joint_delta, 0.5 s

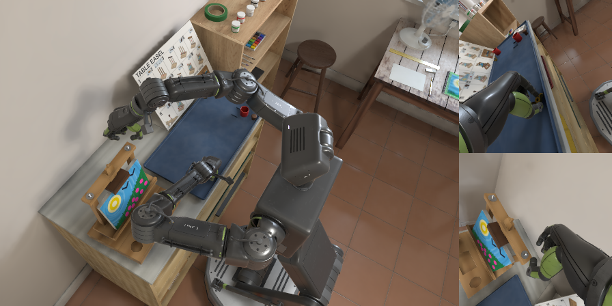R joints 115 -6 -83 52 91 -75 27, 550 141 370, 0 0 -100, 82 57 0, 17, tips 17 24 107, 17 70 108, 6 44 74, -10 40 66, -21 39 60. L joints 87 20 -112 114 60 -35 28, 336 -72 20, 0 -1 -100, -17 99 -1, 5, tips 15 -33 124, 16 -61 126, 7 -44 74, -10 -40 66, -22 -39 60. Torso joints 421. Base. Camera 46 554 1276, 19 -51 -84, -87 -49 10

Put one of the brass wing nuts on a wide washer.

R500500500500500500500499t500500500i500499500m500500499r500500499l500500500 L499500498499500499499495t500491497i502512497m500500498r500500498l501500497 B500500500
